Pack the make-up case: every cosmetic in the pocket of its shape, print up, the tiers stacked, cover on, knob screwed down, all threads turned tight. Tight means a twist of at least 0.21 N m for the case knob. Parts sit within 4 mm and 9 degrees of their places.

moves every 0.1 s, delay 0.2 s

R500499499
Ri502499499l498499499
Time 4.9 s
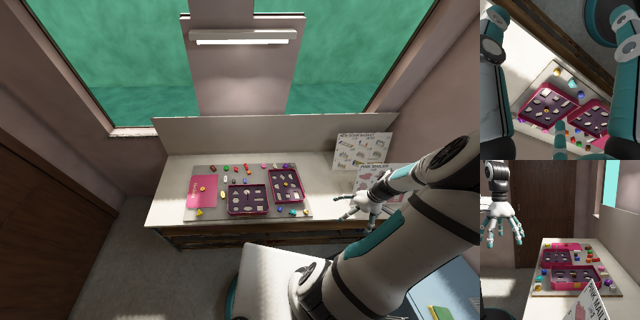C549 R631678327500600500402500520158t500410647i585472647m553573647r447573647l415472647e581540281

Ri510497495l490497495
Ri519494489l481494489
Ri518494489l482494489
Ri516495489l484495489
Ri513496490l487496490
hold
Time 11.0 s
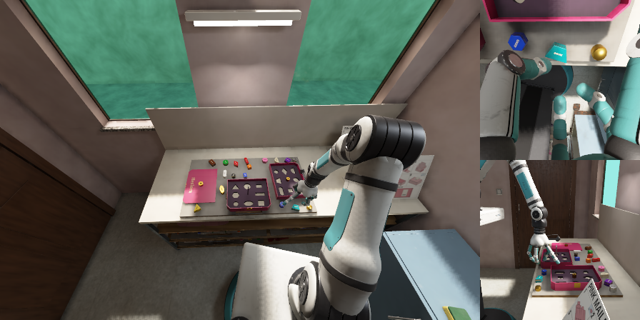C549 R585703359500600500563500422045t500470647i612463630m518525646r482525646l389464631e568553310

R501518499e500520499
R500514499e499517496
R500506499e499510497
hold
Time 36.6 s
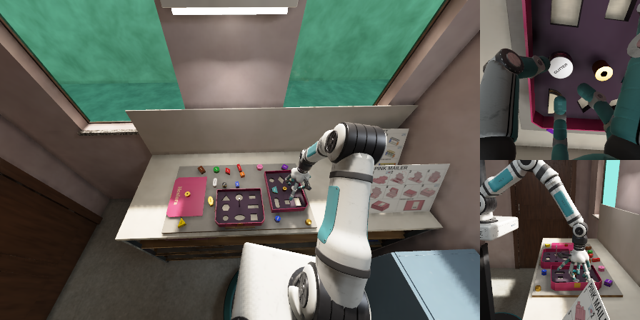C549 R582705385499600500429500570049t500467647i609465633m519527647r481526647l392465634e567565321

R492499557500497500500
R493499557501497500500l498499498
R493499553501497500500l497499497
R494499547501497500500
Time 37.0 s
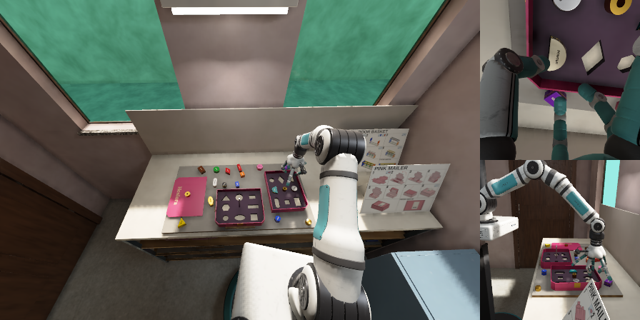C549 R579702407500600499425500566051t500467647i612464630m519527647r481527647l390465632e564574327

R495499534l498499498
R498498519501499500500l498499498
R500498507501499500500
R501498501l499500499
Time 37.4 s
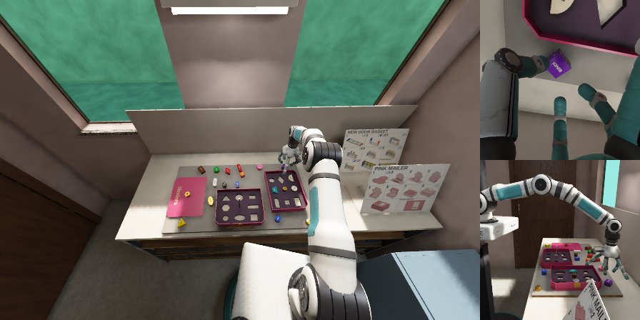C549 R577702426500600499423500563051t500467647i612464629m519527647r481527647l388464630e562594335

hold
hold
R501506500
R501514500
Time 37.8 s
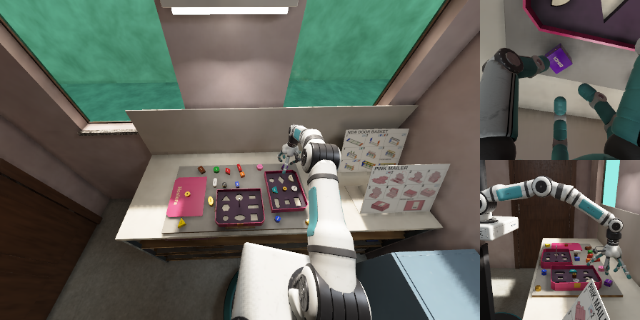C549 R577702426500600500422500563051t500467647i613464629m519527647r481527647l387464629e562594336

R501519500
R501521500
R501521499
R501519499
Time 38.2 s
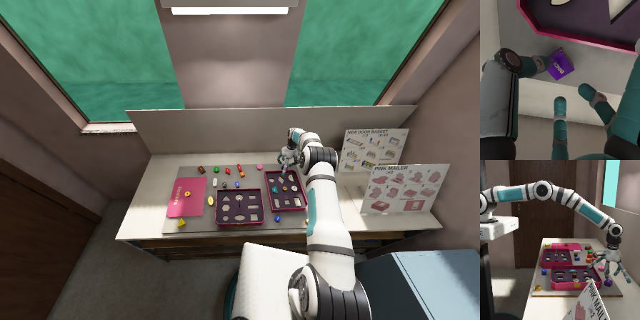C549 R577708427500600500422500563051t500467647i613464629m519527647r481527647l387464629e562599336

R501513499
R501508498
R500503499
R500500499
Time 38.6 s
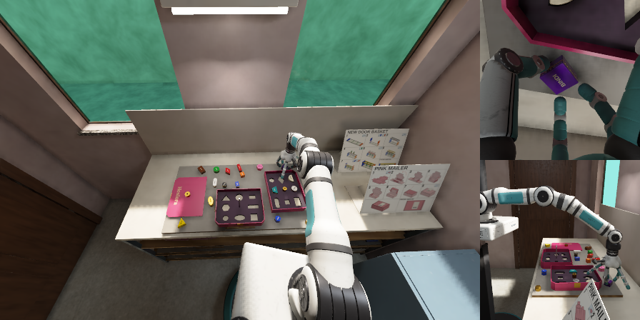C549 R577716427500600500422500563051t500467647i613464629m519527647r481527647l387464629e562606337

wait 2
R501499499t500502500m499498500r501498500
Rt500506500m497495500r503495500
hold
Rt500506500m496495500r503495500
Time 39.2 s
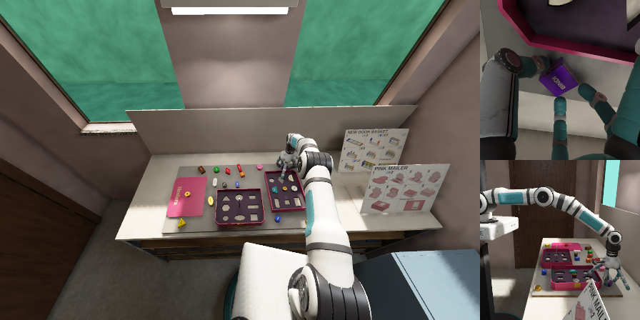C549 R577717427500600500422500563049t500468647i613464629m519527647r481526647l387464629e562607338

Rt500506500m496495500r504495500
Rt500501500m496495500r504495500
Rt500503498i499500501m498497498r502498498l501500501
R500498499t500504498i498501502r501498498l504501503
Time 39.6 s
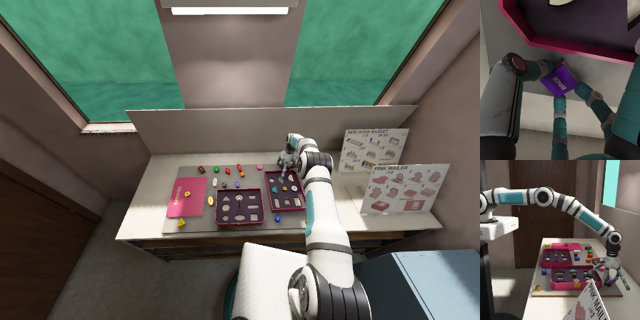C549 R577717427500600500422500563039t500473647i613464629m516522648r484522647l387464629e562607338

R500488498i497501503l505501504
R499476496i496501504m500498499l504501504
R494467489500497500500i496501504l505502504
R488466479500495500500i494502505r500497499
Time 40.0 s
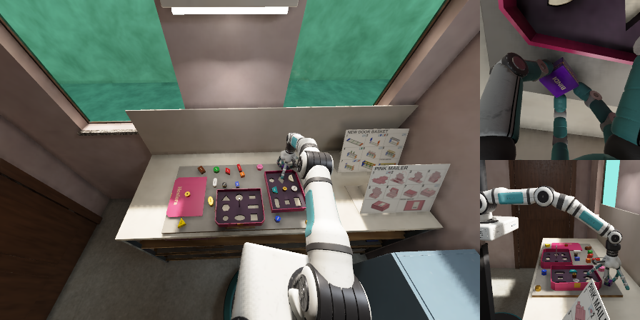C549 R577715427500600500422500563038t500473647i611464630m515522647r485522647l391464632e562605337

R480478468500493500500i497501503
R474492459500491500500
R470499453500489500500
R467499447499489500500
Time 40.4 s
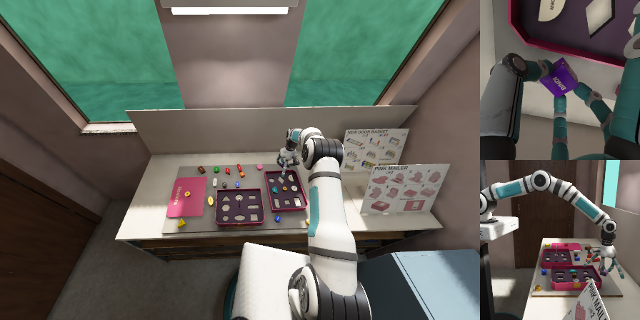C549 R571703419500600500418500557038t500473647i606466635m515522647r484522647l395466636e560585333

R464499444499488500500i501500499m500497499l501500501
R464499444499487501500
R465499443499488501500
R465499443499488500500t500504498i499500501
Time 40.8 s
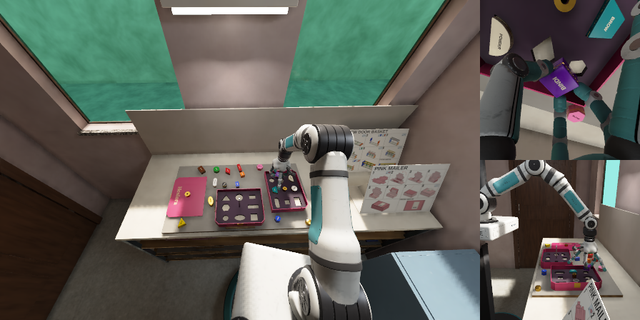C549 R556703397501600501409500542038t500473647i606466635m515522647r484522647l396466636e552567325

R464500444500488500500
R464500445500488500500
R465499444499487500500i501500499
R465499444499487501500
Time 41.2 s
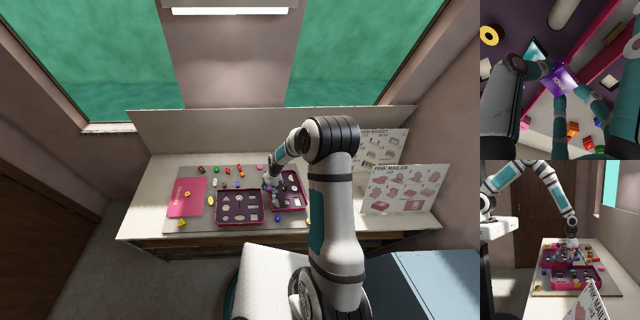C549 R540703372500600501403500524038t500473647i607465635m516522647r484522647l396466637e544555315

R467499447499488501500
R470500452499490500500
R478500464499493500500
R487500479500495501500
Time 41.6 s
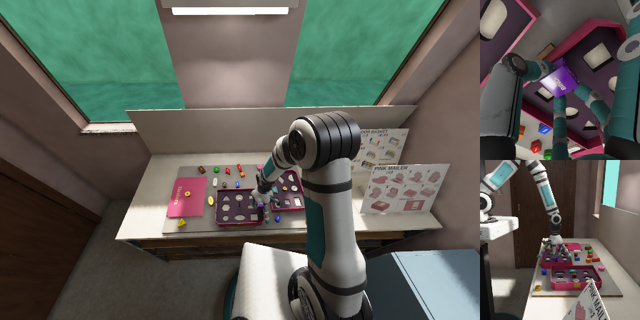C549 R524703348500600501400500505038t500473647i605466636m516522647r484522647l397466637e535548306

R495500491
hold
hold
hold
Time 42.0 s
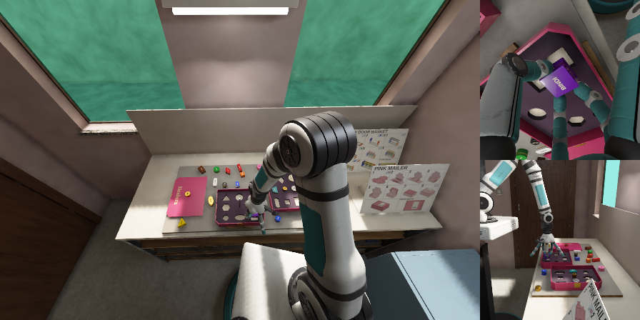C549 R517703338500600501400500497038t500473647i605466637m516522647r484522647l397466637e530546302

R500500499
R500503500
R500507500
R501512500
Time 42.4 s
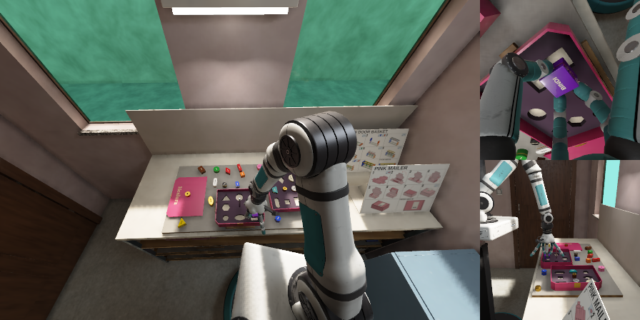C549 R517704338500600500400500497038t500473647i605466637m516522647r484522647l397466637e530547303

R501514500
R501513499
R500511499
R500509499
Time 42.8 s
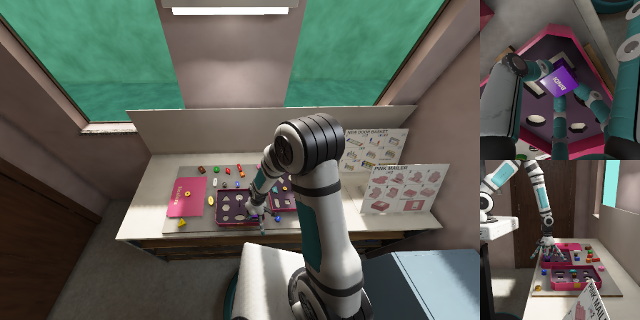C549 R517709338500600500400500497038t500473647i605466637m516522647r484522647l397466637e528551307

R501507499
R501505500
R501503499
hold
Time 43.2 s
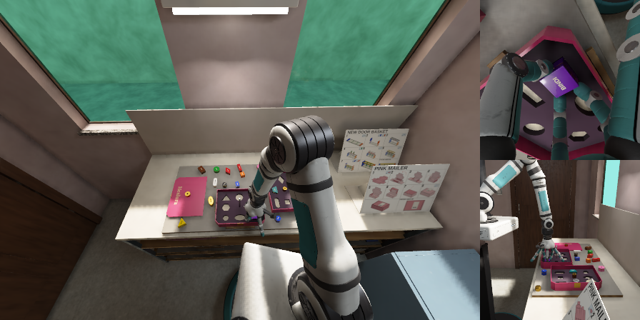C549 R517713338500600500400500497038t500473647i605466637m516522647r484522647l397466637e527553310

hold
hold
R501500499t500502499i502499499m500498500r500499500
Rt500499500i501500500m500499500r500499500
Rm500501500r500501500
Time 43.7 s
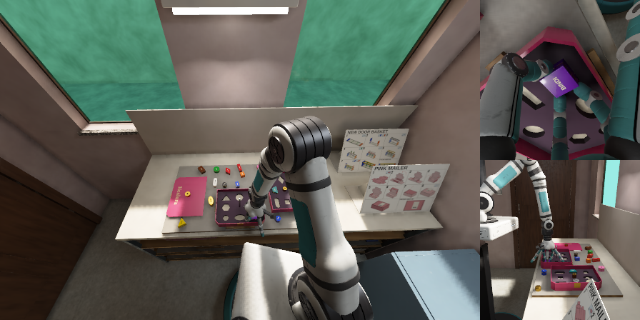C549 R517714338500600500400500497038t500473647i605466637m516522647r484522647l397466637e527554311

Rm501501500r499501500
Rt500499500i499500501m501502500
R500497499m502502500r498501500
R500488499t500495500i501499499m504505500r497504500l499500500
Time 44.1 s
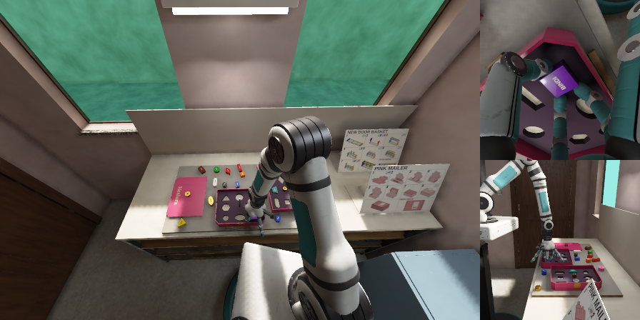C549 R517715338500600500400500497040t500471647i604467637m516523647r484523647l397466637e527554311

R500477500500499500500i505498496m503503500l495498496
R499464504500495500500t500497500i506498494r498503500l493498495
R496455511500490500500i506498494l493498494
R490457523500480500500i505498495
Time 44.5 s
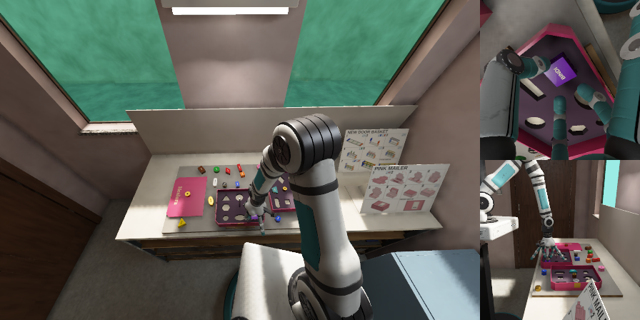C549 R517705339500600500400500494049t500467647i607465634m519526647r481526647l393465634e530547304

R485466535500470500500l497499497
R482481543499464500500
R480494547500461500500i501500499
R480499548500460500500l497499497
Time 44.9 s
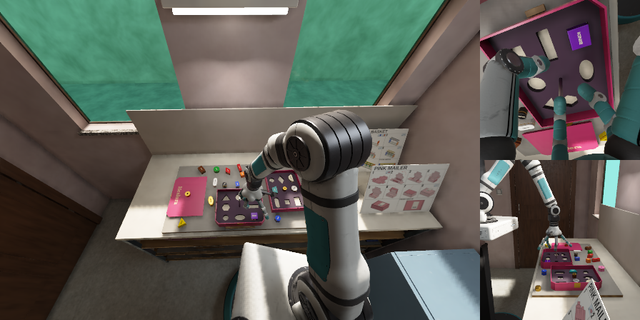C549 R511691351500600500408500460050t500467647i612464630m519526647r481526647l389464631e531543298

R480500547500460500500
R480503547501460500500
R481508546501460501500
R483518542501463501500
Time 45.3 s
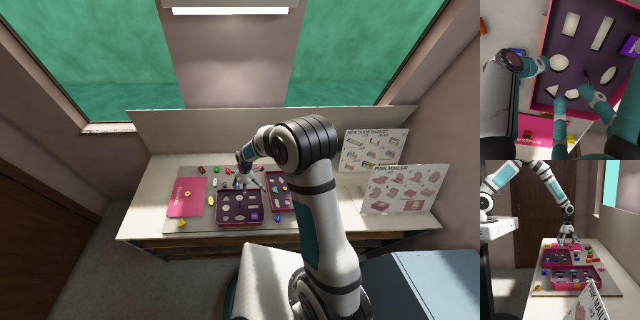C549 R502691373500600499448499415050t500467647i612464629m519526647r481526647l389464631e527551307

R485525536501469500500
R490521523501480500500
R496512511501490501500
R500504503501496501500
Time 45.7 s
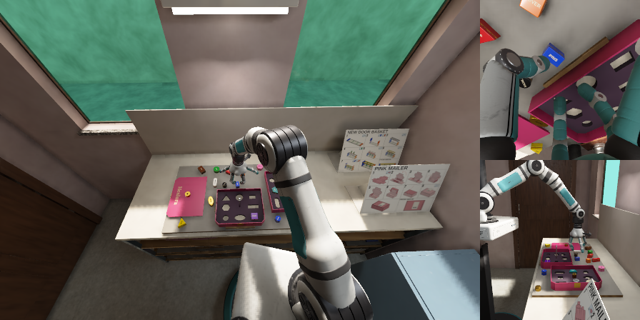C549 R495699390501600499497499400050t500467647i612464629m519526647r481526647l388464630e523566319

hold
hold
R500499499500503500500t500501500m499499500r501499500
R500499499500508500500
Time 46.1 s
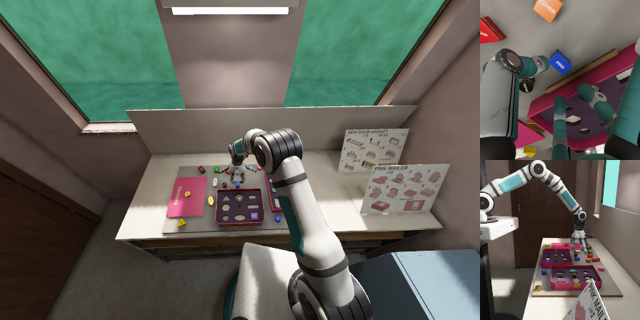C549 R494702392500600500503500400050t500467647i612464629m519526647r481526647l388464630e522570322

R501499498500518500500
R501499498500529500500
R501498498501537500500
R501498498501540500500
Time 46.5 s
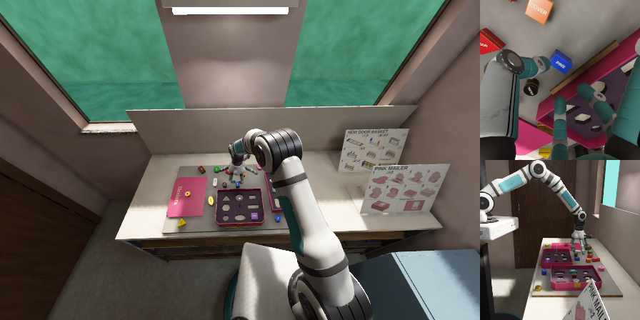C549 R494702392500600499482500402048t500468647i612464629m519525647r482526647l388464630e522570322

R501499499500541500500
R501499499500542500500
R501499499500542500500
R501498498500542500500
